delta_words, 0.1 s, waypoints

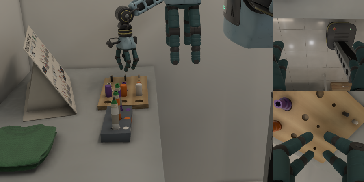R -59 471 1487, 1 100 -1, -58 1 81, 16, tips 19 -16 131, 19 16 131, -19 16 131, -19 -16 131. L 80 183 686, 0 100 0, 2 0 100, 112, tips 19 66 131, 19 -66 131, -19 -66 131, -19 66 131. Base. Camera 560, -2 37 93, 100 4 0

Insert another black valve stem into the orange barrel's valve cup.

R right 2 down 21 away 33 tipaway 0 open 1t500500500i500500500m500500500r500500500 L right 0 B500500500
